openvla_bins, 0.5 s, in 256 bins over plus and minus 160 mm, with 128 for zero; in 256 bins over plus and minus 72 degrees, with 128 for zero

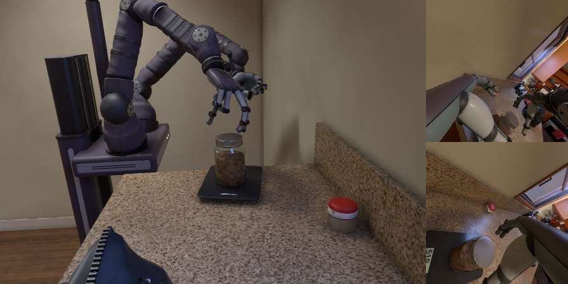R 32 -50 874, -12 98 13, 67 18 -72, 110, tips 15 -20 139, 24 104 141, 7 105 141, -9 32 70, -22 32 63. L 82 -175 1055, -42 50 -76, -90 -9 43, 114, tips 15 25 137, 24 -109 141, 6 -109 141, -9 -32 70, -22 -32 62. Camera 1334, -6 -95 -32

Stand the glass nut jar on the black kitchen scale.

100 95 138 128 128 128 247 128 128 128 128 128 128 128 128 128 128 128 128 128 128 128 128 128 128 128 128 128 255 128 128 128 128 128 128 128 128 128 128 128 128 128 128 128
